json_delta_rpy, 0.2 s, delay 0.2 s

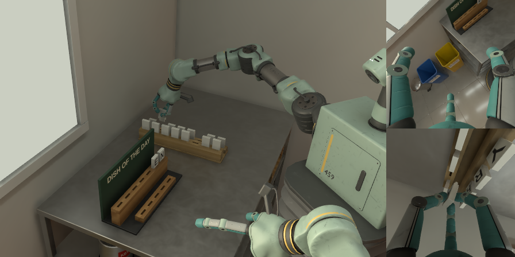R 270 -823 133, 17 -32 -93, 88 47 0, 15, tips 0 -16 147, 12 8 145, -13 8 145. L 490 70 363, 30 -70 -64, -90 -44 5, 142, tips 0 82 147, 71 -41 147, -71 -41 147. Base. Camera 840 519 991, -40 -74 -54, -89 44 6

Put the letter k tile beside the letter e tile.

{"right": {"position": {"x": 12.5, "y": 23.6, "z": 17.7}, "rotation": {"roll": 0.6, "pitch": 0.4, "yaw": -8.1}, "grip": 0.00}}
